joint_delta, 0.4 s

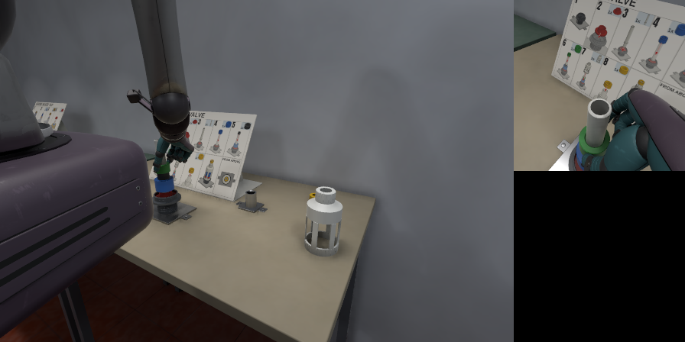R joints -4 49 8 113 -32 -27 50, 537 193 997, -2 50 -87, 100 4 0, 24, tips 15 19 125, 15 72 126, 6 45 63, -10 43 56, -22 42 51. Torso joints 852. Base. Camera -38 -246 1204, 91 26 -32, 28 -96 0

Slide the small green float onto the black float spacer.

R500503500498500500500511t500493500i500509500m500498506r500498503l501497502 B500500500
